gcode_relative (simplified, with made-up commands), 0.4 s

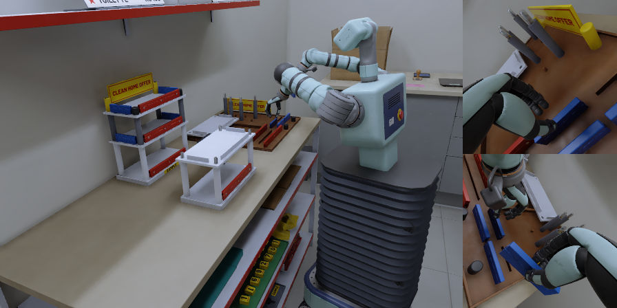R 554 -270 1041, 1 0 -100, 71 70 1, 6, tips 13 30 105, 18 48 106, 3 49 105. L 569 -112 945, 0 0 -100, -97 -25 0, 18, tips 13 -24 105, 18 -55 106, 4 -54 106. Base. Camera -416 1348 1507, 61 -68 -40, -76 -65 -5

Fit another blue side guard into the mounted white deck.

T1 G91 G1 X-0.1 Y0.4 Z0.2 A0.0 B0.0 C0.0 S0.0
T2 G91 G1 X0.4 Y0.2 Z-0.2 A0.0 B0.1 C0.4 S18.0
